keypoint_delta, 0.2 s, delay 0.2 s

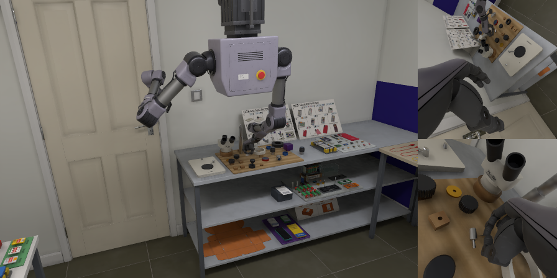R 238 820 1987, 0 100 0, -68 0 73, 0, tips 15 40 107, 21 50 109, 5 45 63, -12 43 56, -28 39 51. L -318 427 1822, -34 91 25, -89 -23 -40, 76, tips 16 -2 124, 25 -92 126, 5 -94 125, -11 -40 66, -27 -38 60. Base. Camera 1639, -2 33 94, 100 5 0

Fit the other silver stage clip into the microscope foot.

R485385504483500488480499486t501506497i500494496m500500500r500499501l500500500 L531528514583533530540488494t499482500i499512500m500518500r500500500l500500500 B500500500
